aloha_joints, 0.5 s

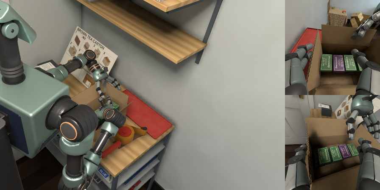R joints -12 2 128 48 -77 23, 445 -75 191, 48 72 -51, 88 -41 25, 126, tips 0 -76 145, 12 74 146, -12 74 147. L joints 47 -11 44 51 -96 2, 586 -69 187, -21 -83 -52, -98 21 6, 100, tips 0 60 146, 12 -58 147, -12 -58 147. Torso joints 832. Base. Camera -374 -582 1178, 71 24 -67, 45 -88 16
[0.818, -0.197, 0.775, 0.895, -1.678, 0.038, 0.80, 0.000, 0.060, 0.146, 0.012, -0.058, 0.147, -0.012, -0.058, 0.147, -0.211, 0.028, 2.227, 0.846, -1.341, 0.405, 1.00, 0.000, -0.076, 0.145, 0.012, 0.074, 0.146, -0.012, 0.074, 0.147, 0.832, 0.000, 0.000, 0.000]

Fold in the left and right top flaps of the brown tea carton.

[0.697, -0.212, 0.977, 0.849, -1.826, 0.083, 0.71, 0.000, 0.060, 0.145, 0.012, -0.058, 0.147, -0.012, -0.056, 0.147, -0.101, -0.015, 2.150, 0.737, -1.395, 0.394, 0.97, 0.000, -0.074, 0.146, 0.012, 0.074, 0.146, -0.012, 0.074, 0.146, 0.832, 0.000, 0.000, 0.000]
